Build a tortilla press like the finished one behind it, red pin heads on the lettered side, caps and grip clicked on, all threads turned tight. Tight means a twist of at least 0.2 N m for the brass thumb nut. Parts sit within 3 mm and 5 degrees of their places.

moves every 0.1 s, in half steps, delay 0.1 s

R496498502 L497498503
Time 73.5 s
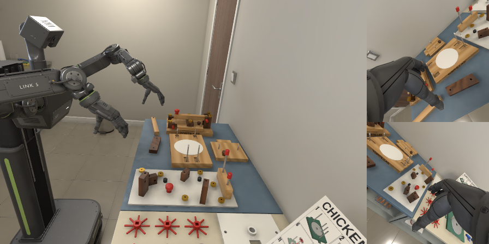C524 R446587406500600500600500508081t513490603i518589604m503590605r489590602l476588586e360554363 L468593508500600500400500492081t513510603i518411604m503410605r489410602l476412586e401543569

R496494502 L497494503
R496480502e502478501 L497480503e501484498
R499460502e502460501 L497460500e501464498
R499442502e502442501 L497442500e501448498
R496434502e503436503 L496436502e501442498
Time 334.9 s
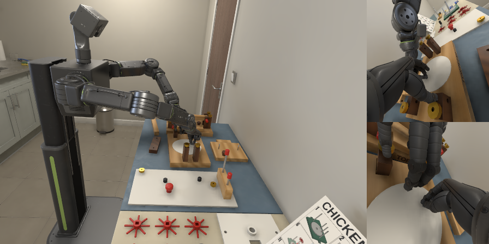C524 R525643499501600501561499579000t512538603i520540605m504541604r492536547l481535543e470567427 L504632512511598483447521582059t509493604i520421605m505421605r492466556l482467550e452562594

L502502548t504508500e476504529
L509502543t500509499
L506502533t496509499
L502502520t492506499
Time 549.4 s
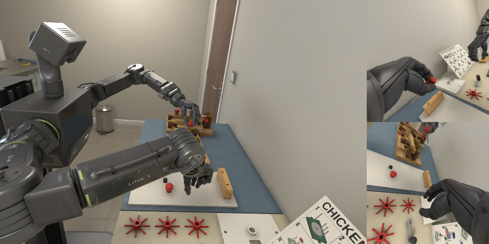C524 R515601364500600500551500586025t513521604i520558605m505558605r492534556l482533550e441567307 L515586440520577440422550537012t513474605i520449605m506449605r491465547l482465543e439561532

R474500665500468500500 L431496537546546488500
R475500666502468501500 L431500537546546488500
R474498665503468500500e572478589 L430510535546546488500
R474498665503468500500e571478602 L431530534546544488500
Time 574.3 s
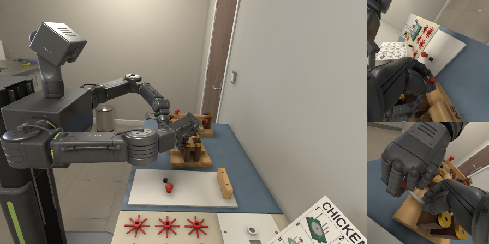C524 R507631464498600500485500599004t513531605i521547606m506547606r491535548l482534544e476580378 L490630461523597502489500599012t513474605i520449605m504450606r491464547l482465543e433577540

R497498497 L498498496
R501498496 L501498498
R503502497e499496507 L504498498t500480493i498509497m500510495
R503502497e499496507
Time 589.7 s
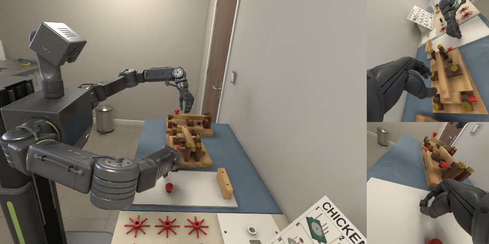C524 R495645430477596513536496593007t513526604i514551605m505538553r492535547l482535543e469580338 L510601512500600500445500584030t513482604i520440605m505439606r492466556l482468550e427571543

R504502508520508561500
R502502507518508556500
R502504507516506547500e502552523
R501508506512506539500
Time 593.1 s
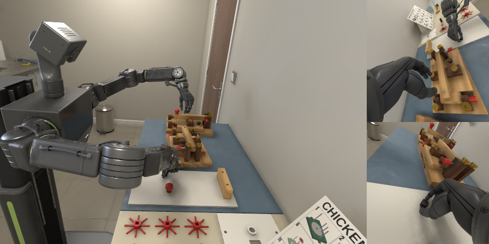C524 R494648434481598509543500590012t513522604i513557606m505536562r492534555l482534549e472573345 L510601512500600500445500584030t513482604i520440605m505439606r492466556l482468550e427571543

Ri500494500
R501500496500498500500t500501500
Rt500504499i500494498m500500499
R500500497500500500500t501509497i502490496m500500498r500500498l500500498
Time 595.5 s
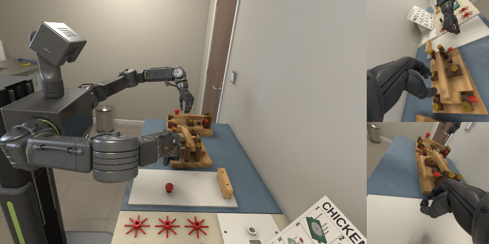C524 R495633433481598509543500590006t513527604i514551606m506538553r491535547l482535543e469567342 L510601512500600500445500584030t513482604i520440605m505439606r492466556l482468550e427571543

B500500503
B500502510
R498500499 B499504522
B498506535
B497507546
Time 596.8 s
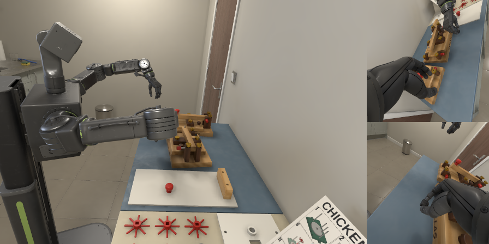C524 R475633487479598500503501600006t513527604i514551606m506538553r491535547l482535543e488567393 L458601565500600500416500555030t513482604i520440605m505439606r492466556l482468550e369571561

B496512575
B496511569
B497510562
B498509553
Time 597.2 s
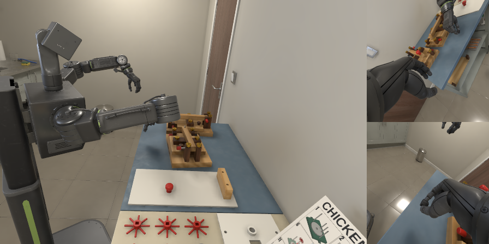C524 R456633512480598495481501598006t513527604i514551606m506538553r491535547l482535543e490567422 L422601584500600500406500535030t513482604i520440605m505439606r492466556l482468550e337571560

B498507543
B498505532
B499503519
B500501508
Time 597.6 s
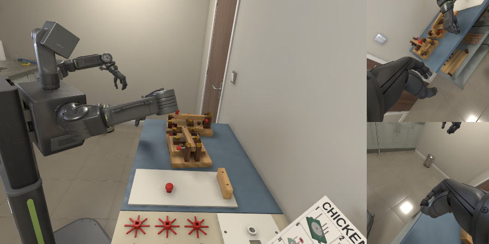C524 R442633524480598493469501595006t513527604i514551606m506538553r491535547l482535543e488567440 L399601591500600500403500523030t513482604i520440605m505439606r492466556l482468550e318571556

hold
hold
hold
hold
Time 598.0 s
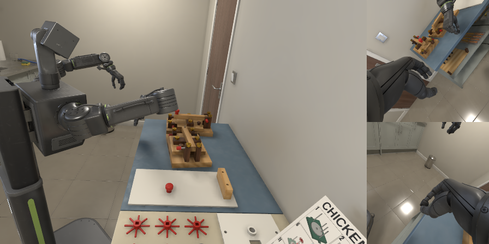C524 R441633525480598493467500595006t513527604i514551606m506538553r491535547l482535543e487567442 L397601592500600501402500521030t513482604i520440605m505439606r492466556l482468550e316571556

R510478490 L513502477503504497500t500497500i500503500m500504499
R527456483502502501500 L532506454505508494500t500496500i500504500m500506499
R550422471504502501500 L560512420509514489500i500504500m500505500
R564398462506502502500 L579516394510518485500t500497500i500504500m500504500
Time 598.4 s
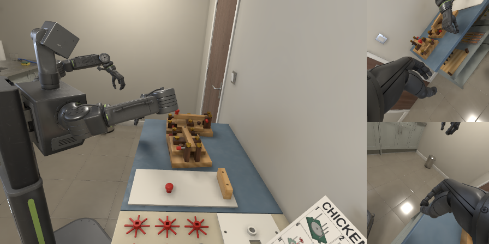C524 R443631524480598493468500595006t513527604i514551606m506538553r491535547l482535543e488566440 L399601590501600501403501523025t513480604i520442605m505442605r492466556l482468550e316571556

R574382454506502502500e516476417 L594520375511520483500t500497500i500504500m500504500e513502506
R580378452506504502500 L600522365511522480500t500497500i500504500m500505500e525496507
R591388448506504502500 L603522362512524479500t500497500i500504500m500504500
R605406441507504501500 L604524360512524479500t500497500i500505500m500504500
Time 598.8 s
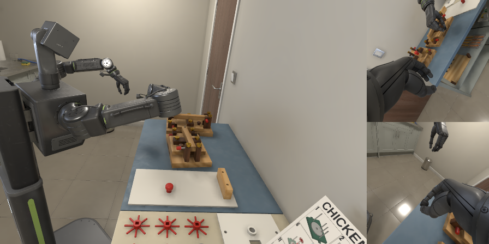C524 R454613518479598497469497595006t513527604i514551606m506538553r491535547l482535543e491563426 L413604572510599507406507533017t513477604i520447605m505448605r492466556l482468550e317572556

R618436434509504502500 L604524360512524479500t500497500i500505500m500505500
R629464427509506502500e510530412 L605526362512524479500t500496500i500505500e581490515
R635486424509506502500e506534417 L604524360512526479500i500505500m500505500e594486512
R637496421509506502500e503534427 L604526360512526479500t499496500i500505500m500505500e605484508
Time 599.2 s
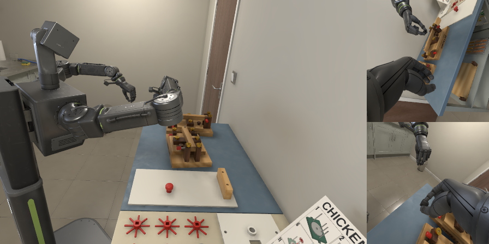C524 R472601508478598502472492596006t513527604i514551606m506538553r491535547l482535543e493565411 L430608549522597512412514546008t513473604i520453605m505453605r492466556l482468550e327571558

R639498422509506502500e499534438 L604524360512526479500t499496500i500504500e617486502
R637500424509506502500e500530453 L603526362512524479500t500496500
R636500425509506502500e498526462 L603526362512524479500t500496500
R636504425509506502500e497522472 L603526362512524479500t500496500
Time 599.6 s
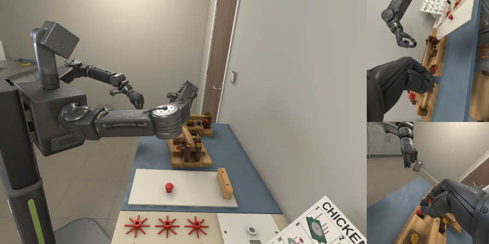C524 R495600496477597508476486596006t513527604i514551606m506538553r491535547l482535543e493571400 L448612527535593515422520559000t512469604i520457606m505458605r492466556l482468550e345568559

R633512426509506502500e502522488 L603526362513526477500t500496500
R630526426509506502500t502511497r500501500e501522496 L603524362513524477500t500498499i500502499m500502499
R623552432509506502500e505528509 L601526363513524477500t501492497i499505498m500505498r500500498l500499498
R613574437507506501500e506534518 L603524365512524479500t501492497l501500498
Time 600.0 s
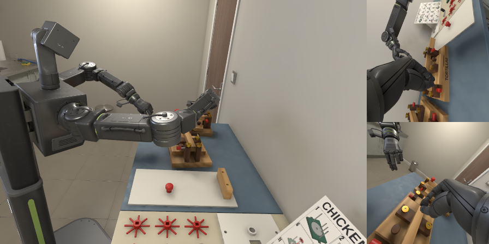C524 R517602483475596514479480596006t513527604i514551606m506538553r491535547l482535543e492574396 L465617505547587516433523571000t513466605i520458605m505458605r492466556l482468550e368571554

R602592444507504501500e507538532 L603524365512524479500t500496499i499502499m500502499r500500497l501500498
R589602448506504499500 L602524366512524479500t500497499l501500498
R564602459506504499500 L599524369515522479500r500500498e613558406
R538594469 L592526379514522480500r500499498e596576405
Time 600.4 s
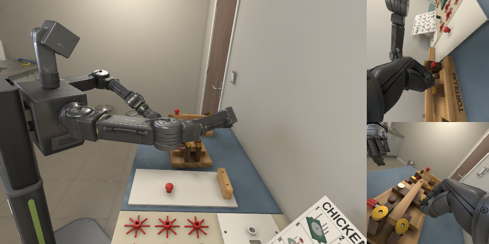C524 R535615473474595520482475595006t514527604i514551606m506538553r491536547l482535543e494580399 L482621482558580515446524581000t513466604i520459605m506459605r492466553l483467548e389578543

R514574483 L574538400511518483500l500499499e571594416
R499550492 L554548428506512487500e544600433
R494526498 L529548459e525582453
L511540480502502494500e509558474
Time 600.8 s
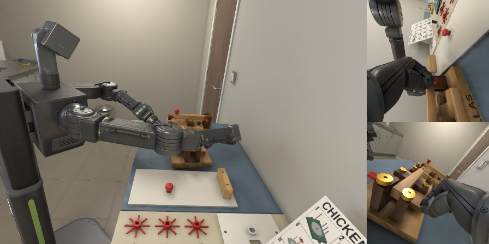C524 R541629469475594522483474595006t514527604i514551606m506538553r491536547l482535543e494586402 L496627465567574513457524587000t513466604i520459605m506459605r492466551l482466546e402591529

L502526494
hold
L498504499
hold
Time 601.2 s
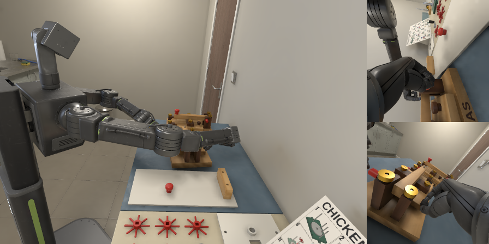C524 R540630469475594521483474595006t514527604i514551606m506538553r491536547l482535543e494587401 L498632462568572512459524588000t513466604i520459605m506459605r492466551l482466546e403598526

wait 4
R494498501 L496498502
R493498502 L495498503
hold
R493496502
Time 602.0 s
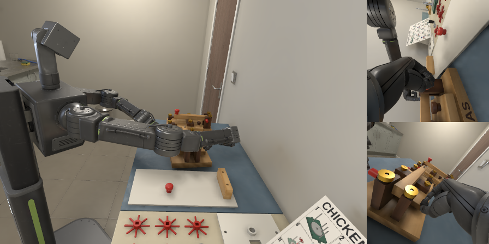C524 R540631469475594521483474595006t514527604i514551606m506538553r491536547l482535543e494587401 L498632462568572513459524588000t513466604i520459605m506459605r492466551l482466546e403599526

L494500501
hold
R496498499
L497498500
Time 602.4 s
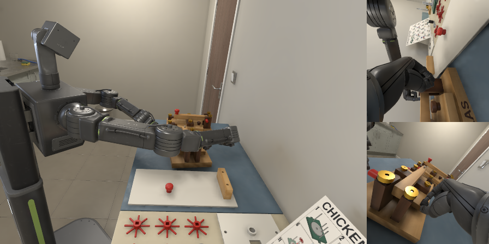C524 R540630469475595521483474595006t514527604i514551606m506538553r491536547l482535543e494587401 L497632463568572513459524588000t513466604i520459605m506459605r492466551l482466546e402599526

R494498498 L504498501
R491498498 L514498501500502500500e510496488
R490498497 L522498502e511498483
R488498498 L526498503e514498480
L525498505e514498480
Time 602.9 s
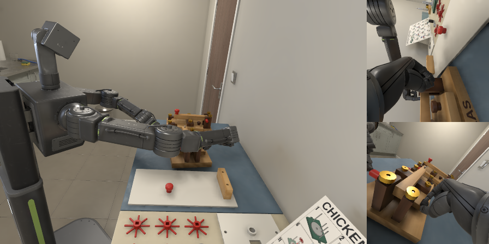C524 R539630469475595521483474595006t514527604i514551606m506538553r491536547l482535543e494587400 L500632463568572512459524588000t513466604i520459605m506459605r492466551l482466546e403598525

R490498500 L522498505e514500480
R493496496 L515496504e506506487
R493496496 L509498502e504510488
R493496496 Le501512493
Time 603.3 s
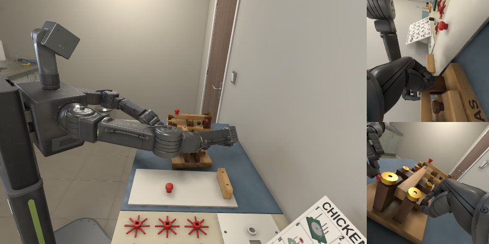C524 R538630469475595521483474595006t514527604i514551606m506538553r491536547l482535543e494587399 L504632464568572512460524588000t513466604i520459605m506459605r492466551l482466546e405598522

R493496499
hold
R493498502
hold
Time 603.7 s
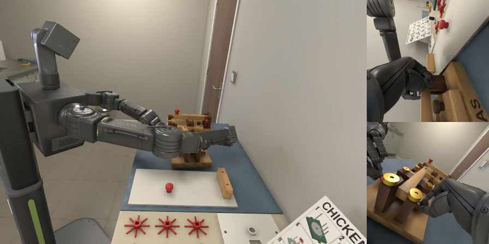C524 R538630469475595521483474595006t514527604i514551606m506538553r491536547l482535543e493586398 L505632464568572512460524588000t513466604i520459605m506459605r492466551l482466546e405600522

R494500501
R496500499
R494500498
R494498498
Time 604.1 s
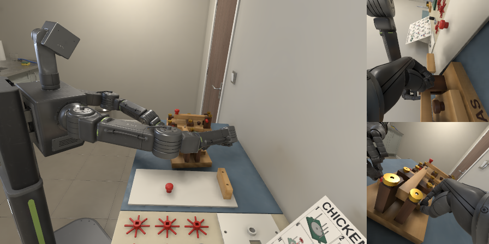C524 R537630469475595521483474595006t514527604i514551606m506538553r491536547l482535543e493587398 L505632464568572512460524588000t513466604i520459605m506459605r492466551l482466546e405600522

R494496498
R493496499
R491496498
R488498498
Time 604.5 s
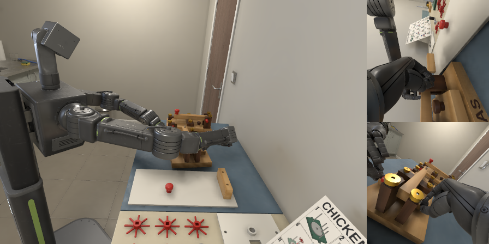C524 R537630469475595521483474595006t514527604i514551606m506538553r491536547l482535543e493587397 L505632464568572512460524588000t513466604i520459605m506459605r492466551l482466546e405600522

R488498498
R488498498
hold
R493498499t500511497
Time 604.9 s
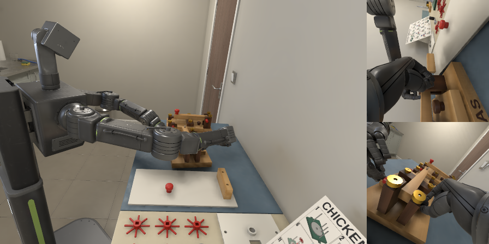C524 R536630468475595521483474595006t514527604i514551606m506538553r491536547l482535543e493586396 L505632464568572512460524588000t513466604i520459605m506459605r492466551l482466546e405600522

hold
hold
hold
Rt501506498i501492497
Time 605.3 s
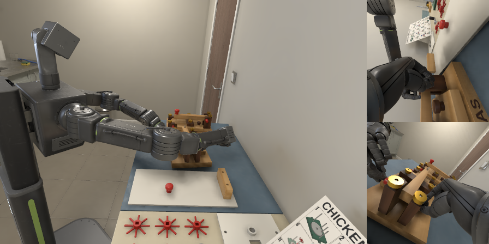C524 R535630468475595521483474595006t513527604i514551606m506538553r491536547l482535543e493586395 L505632464568572512460524588000t513466604i520459605m506459605r492466551l482466546e405600522

Rt500501500i500499500
Rt500499500i500501500
Rt500499500i500502500
R503498500t500498500i500502500
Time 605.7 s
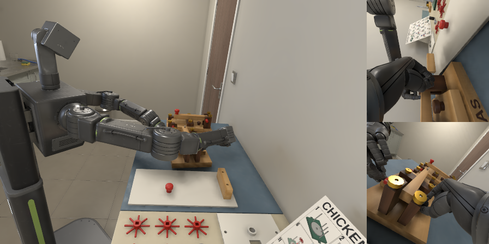C524 R535631468475594521483474595008t513525604i514552606m506538553r491536547l482535543e493586395 L505632464568572512460524588000t513466604i520459605m506459605r492466551l482466546e405600522

R510498500t500498500i500502500
R514498501t500497500i500503500
R516498503t500498500m500499504r500500501l500500502
R517498501i499502500m500499506r500498505l500499502
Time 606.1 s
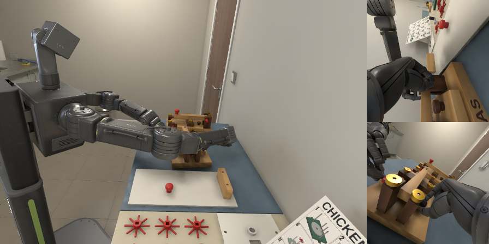C524 R537631469475594521483474595011t512523604i514555606m506538553r491536547l482535543e493587397 L505632464568572512460524588000t513466604i520459605m506459605r492466551l482466546e405600522

R514498501m500499506r500499504l501498505
R510498500m500500505l500499503
Rr500500502
Rl500500501
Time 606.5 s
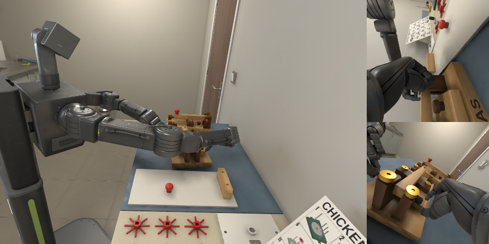C524 R540631469475594521483474595013t512522604i513557606m506536560r491534551l482533547e494587401 L505632464568572512460524588000t513466604i520459605m506459605r492466551l482466546e405600522

Rm500500501r500500502l500500501
Rm500500501l500500501
Rr500500502l500500501
Rt500505500i500494500l501499502
hold
Rt500505500i500493500
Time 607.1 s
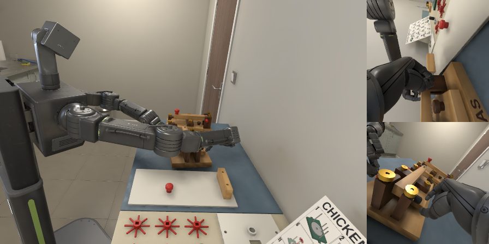C524 R540631469475594521483474595011t512522604i513556606m506536562r492534555l482533549e494587401 L505632464568572512460524588000t513466604i520459605m506459605r492466551l482466546e405600522

Rt500504500i501493500r500500501
Rt500504500i501493500
Rt500504500i501493499
Rt500504500i501495499
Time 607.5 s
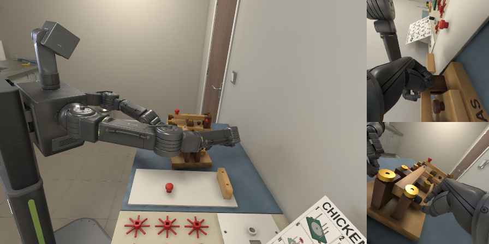C524 R540631469475594521483474595001t512528604i513547606m506536562r492534556l482532550e494587401 L505632464568572512460524588000t513466604i520459605m506459605r492466551l482466546e405600522

Rt500505500
Rt500505500
Rt500505500i500499500
Rt501505498i501495498r500500499
